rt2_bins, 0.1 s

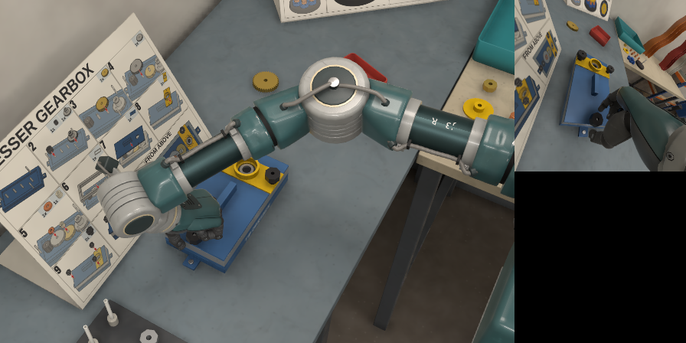R 565 7 73, -1 1 -100, -37 -93 0, 25, tips 15 19 124, 16 75 126, 6 43 74, -10 40 67, -21 39 60. Base. Camera 171 486 1043, 30 -53 -79, -87 -50 0

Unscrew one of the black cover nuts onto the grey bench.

0 128 128 128 128 128 128 206 128 130 128 128 126 128 128 128 128 128 128 128 128 128 128 128 128 128
